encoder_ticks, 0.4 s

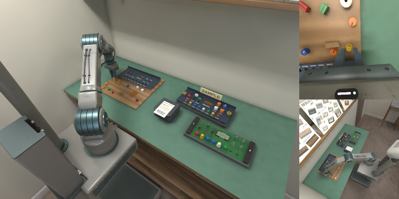R joints -41 58 1 70 -1 53 42, 542 422 50, -1 0 -100, 1 100 0, 22. Torso joints 596. Base. Camera -137 -483 820, 56 46 -69, 59 -81 -6
1587,2706,2059,2843,2039,2647,2525,22,596,0,0,2048

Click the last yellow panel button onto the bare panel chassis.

1587,2731,2059,2842,2039,2621,2525,22,596,0,0,2048
